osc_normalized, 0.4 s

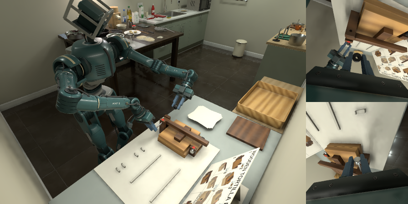R 518 -130 107, 46 24 -85, -88 21 -42, 21. L 591 16 193, -11 -78 -62, 99 -15 1, 26. Base. Camera 850 -778 824, -37 72 -59, 89 46 1

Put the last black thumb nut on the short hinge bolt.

[0.012, 0.023, 0.002, 0.000, 0.000, 0.000, 0.70, 0.000, 0.000, 0.000, 0.000, 0.000, 0.000, 1.00, 0.000, 0.000, 0.000]
